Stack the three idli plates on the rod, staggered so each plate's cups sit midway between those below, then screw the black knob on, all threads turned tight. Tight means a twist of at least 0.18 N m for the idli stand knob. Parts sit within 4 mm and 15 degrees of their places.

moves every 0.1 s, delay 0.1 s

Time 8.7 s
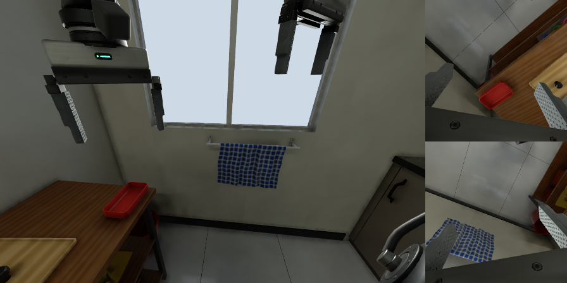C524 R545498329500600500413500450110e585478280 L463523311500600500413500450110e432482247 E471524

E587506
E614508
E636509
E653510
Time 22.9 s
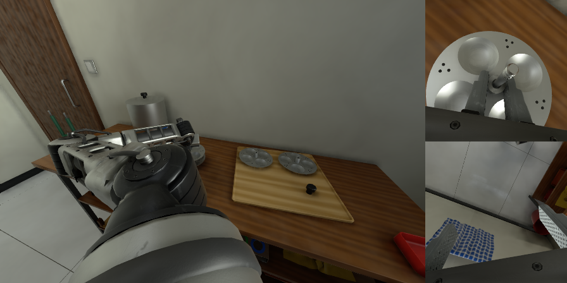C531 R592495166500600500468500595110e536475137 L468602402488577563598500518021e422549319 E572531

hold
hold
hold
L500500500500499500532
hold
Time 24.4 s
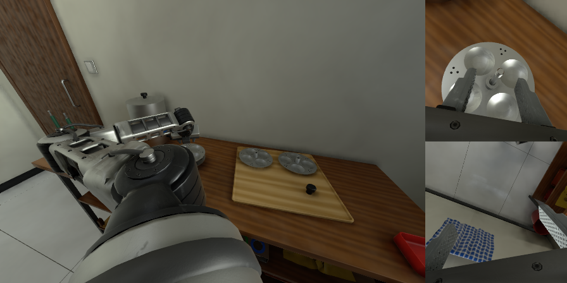C531 R592496166500600500468500595110e536475137 L470583399489577563598500518053e421545318 E572531

L539485500496512500500
L550504504496516500500
L555512506496518500500
L555513506497518500500e523498528
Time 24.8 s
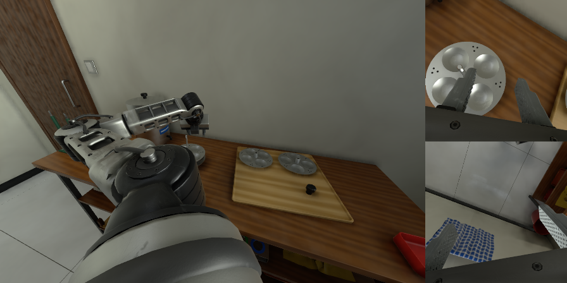C531 R592496166500600500468500595110e536475137 L485578399499580560600501501053e426543326 E572531

L554513506498518500500e524500526
L555513506499518499500e526499525
L555512505499518499500e528498524
L554512505500519499500
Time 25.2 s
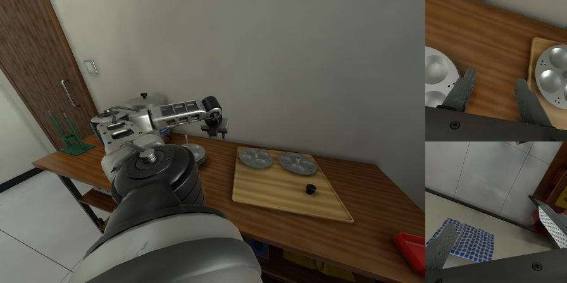C531 R592496166500600500468500595110e536475137 L509584402515582556597501474053e437542338 E572531

L554512505501519498500
L554513505501518498500
L554513505502518498500
L553514505503518498500
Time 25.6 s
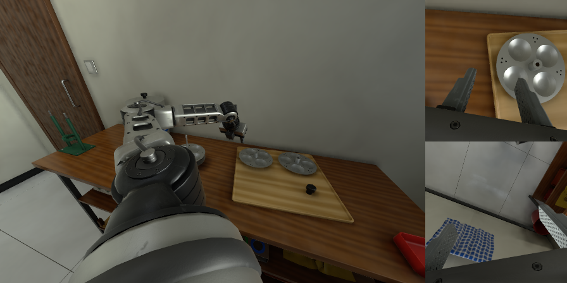C531 R592496166500600500468500595110e536475137 L536590404533581549584499445053e454539350 E572531

L547515505503516497500
L540514504504513497500
L530512503503510498500
L520509502502507499500
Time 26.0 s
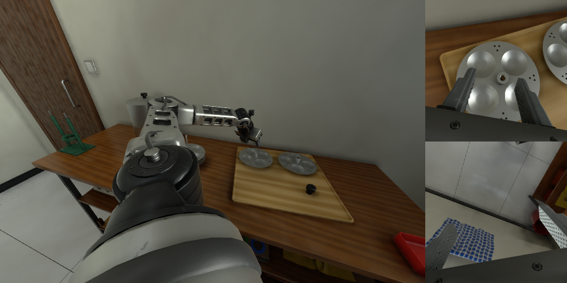C531 R592496166500600500468500595110e536475137 L554595406545578544571500429053e465537354 E572531

L510505502
hold
L500500500
hold
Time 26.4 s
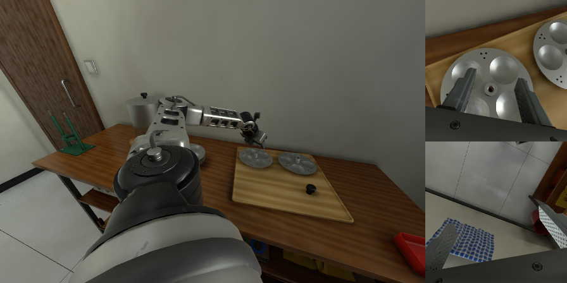C531 R592496166500600500468500595110e536475137 L560598407548577543566500425053e469537355 E572531

L500500500
hold
L500502500
L500512500500501500500
L500522500
L500527500
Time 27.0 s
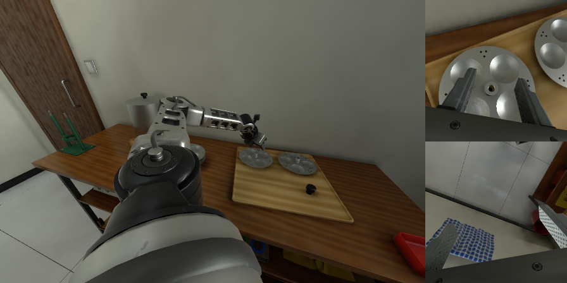C531 R592496166500600500468500595110e536475137 L560601407548577542565500424053e470538355 E572531

L500526500500500499500
L500521500
L499515500
L500508499
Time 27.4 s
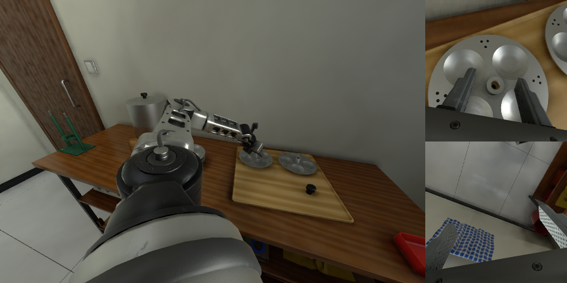C531 R592496166500600500468500595110e536475137 L560612407549576542565500424053e473539356 E572531

hold
hold
L500499500500500500460
L500499501500500500460
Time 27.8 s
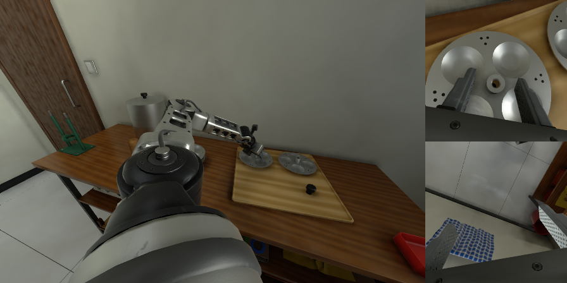C531 R592496166500600500468500595110e536475137 L560613407549576542565500424053e474539356 E572531

L500500501500500500460
L500500500500500500480
hold
hold
L500485500
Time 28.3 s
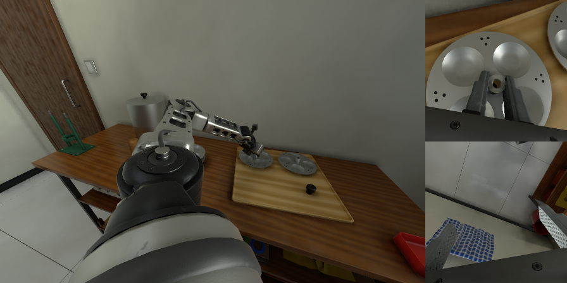C531 R592496166500600500468500595110e536475137 L560613407549576542565500424020e474539356 E572531

L499468500
L492456500500497500500
L482453500500492500500
L467459500500486500500
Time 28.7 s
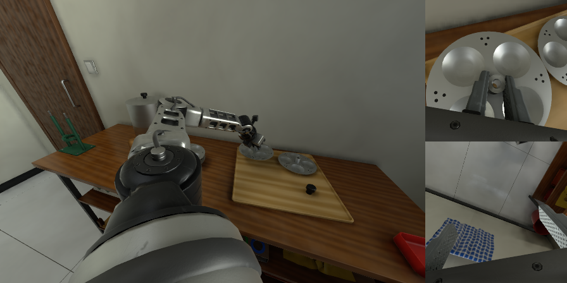C531 R592496166500600500468500595110e536475137 L557599407547576544568500427020e469538355 E572531

Re501500500 L455469499500481500500e464505488
L448474499500478500500
L447476499500478500500
L446476499500478500500
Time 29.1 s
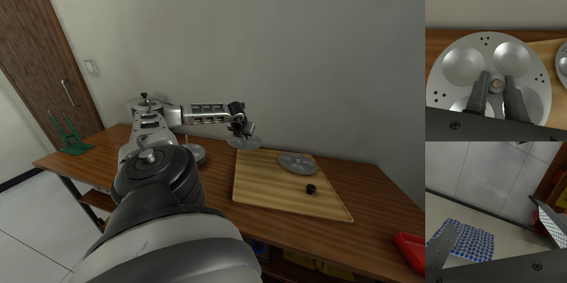C531 R592496166500600500468500595110e536475137 L534583406531576557588500452020e451540348 E572531

L446475498500477500500
L446476498500477500500e478506485
L445478498500477500500e481509485
L443482498500476500500
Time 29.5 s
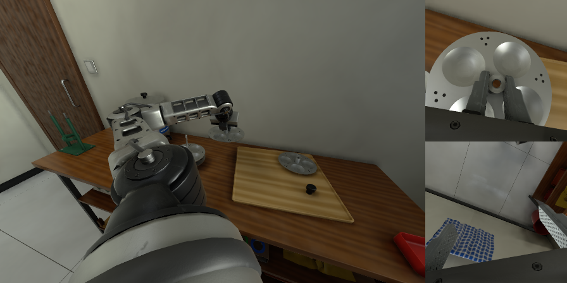C531 R592495166500600500468500595110e536475137 L514574405513576563598500480020e442541342 E572531

L442487497500476500500
L440495496500476501500
L441501496500476501500e482504482
L446505496500477500500e486506484
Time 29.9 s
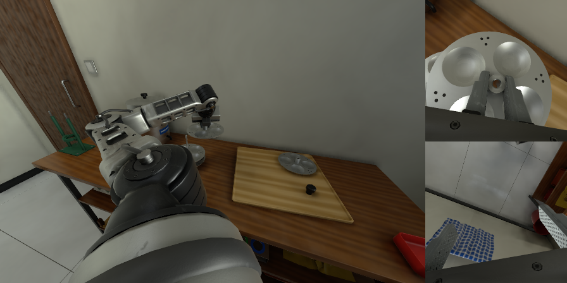C531 R592496166500600500468500595110e536475136 L488570404490576564599500516020e433543335 E572531

L454505497500480500500e488505486
L465504497500485500500
L476503498500490500500
L488502499
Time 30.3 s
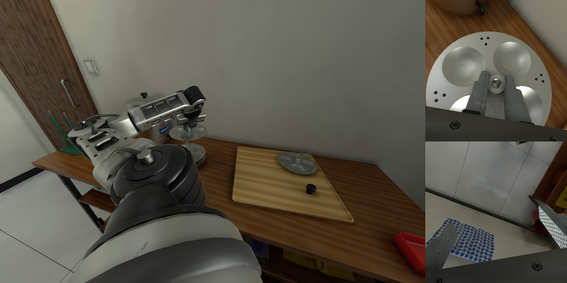C531 R592495166500600500468500595110e536475137 L470572402473576559591499542020e428545328 E572531

hold
L500500500500500501500
hold
hold
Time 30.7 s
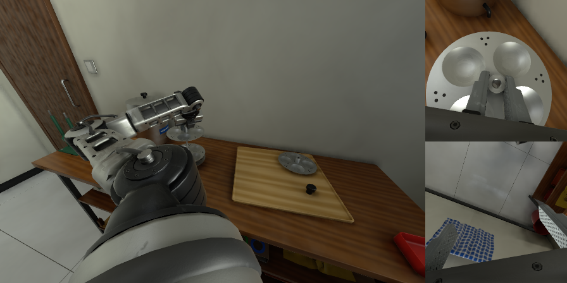C531 R592495166500600500468500595110e536475137 L468572402471576558590500544020e427545327 E572531

L501503500
L501508500
L500510500
L499511499
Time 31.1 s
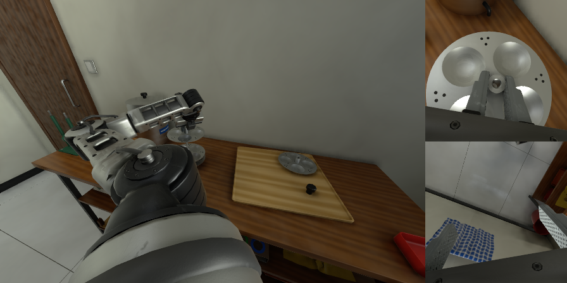C531 R592495166500600500468500595110e536475137 L468574402471576558590500544020e427545327 E572531

L500512500
L500515500
L500523500e500507498
L500531500
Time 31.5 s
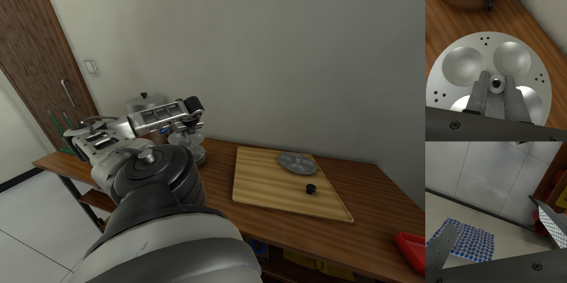C531 R592495166500600500468500595110e536475137 L468581402471576558590500544020e427545326 E572531

L500529500500500499500
L500523499
L501516499
L500510500
